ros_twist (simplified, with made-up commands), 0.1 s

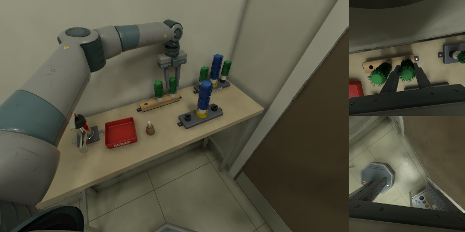R 335 -476 251, 0 0 -100, 0 -100 0, 128. L 765 199 101, 0 0 -100, 64 -77 0, 43. Base. Head 15 47. Camera 132 19 562, 66 18 -73, 26 -97 0

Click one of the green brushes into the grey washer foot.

right_twist: {linear: {x: 0.000, y: 0.000, z: 0.000}, angular: {x: 0.00, y: 0.00, z: 0.00}}
right_gripper: {position: 0.128}
left_twist: {linear: {x: 0.001, y: -0.001, z: 0.110}, angular: {x: 0.02, y: 0.01, z: 0.00}}
left_gripper: {position: 0.033}
cmd_vel: {linear: {x: 0.000, y: 0.000}, angular: {z: 0.00}}
head: {pan: 0.00, tilt: 0.00}
